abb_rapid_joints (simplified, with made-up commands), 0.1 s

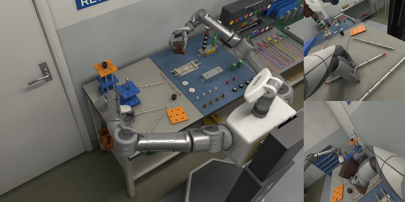R joints 80 35 -39 58 130 -82 17, 691 -15 260, -72 55 -42, 63 78 -5, 36, tips 13 20 135, 25 73 136, 7 71 136, -11 78 132. L joints 66 83 -73 91 135 -76 -72, 533 426 1, -21 0 -98, -1 100 0, 0, tips 18 -42 121, 19 -60 122, 7 -47 77, -11 -44 68. Torso joints 568. Base. Camera -315 826 1362, 52 -34 -78, -54 -84 1
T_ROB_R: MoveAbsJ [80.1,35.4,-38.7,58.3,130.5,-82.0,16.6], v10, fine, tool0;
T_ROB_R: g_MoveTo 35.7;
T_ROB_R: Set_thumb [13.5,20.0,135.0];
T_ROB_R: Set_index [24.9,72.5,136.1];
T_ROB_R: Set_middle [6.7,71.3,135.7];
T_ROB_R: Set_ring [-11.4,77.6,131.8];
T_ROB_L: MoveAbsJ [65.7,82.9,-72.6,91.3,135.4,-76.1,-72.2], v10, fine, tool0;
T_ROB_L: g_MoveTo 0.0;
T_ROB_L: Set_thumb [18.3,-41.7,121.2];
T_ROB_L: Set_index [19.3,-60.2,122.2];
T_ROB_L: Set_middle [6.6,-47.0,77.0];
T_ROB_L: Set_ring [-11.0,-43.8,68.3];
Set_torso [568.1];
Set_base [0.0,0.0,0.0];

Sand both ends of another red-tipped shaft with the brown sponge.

T_ROB_R: MoveAbsJ [79.5,38.0,-39.2,63.7,129.6,-77.8,20.1], v300, fine, tool0;
T_ROB_R: g_MoveTo 20.6;
T_ROB_R: Set_thumb [14.7,28.2,134.7];
T_ROB_R: Set_index [24.6,69.4,135.2];
T_ROB_R: Set_middle [6.6,67.8,134.6];
T_ROB_R: Set_ring [-11.8,75.7,131.4];
T_ROB_L: MoveAbsJ [65.7,83.2,-72.6,91.5,135.5,-76.2,-72.1], v20, fine, tool0;
T_ROB_L: Set_thumb [18.1,-44.3,120.2];
T_ROB_L: Set_index [19.8,-57.9,121.3];
T_ROB_L: Set_middle [6.5,-47.0,77.4];
T_ROB_L: Set_ring [-11.0,-43.8,68.6];
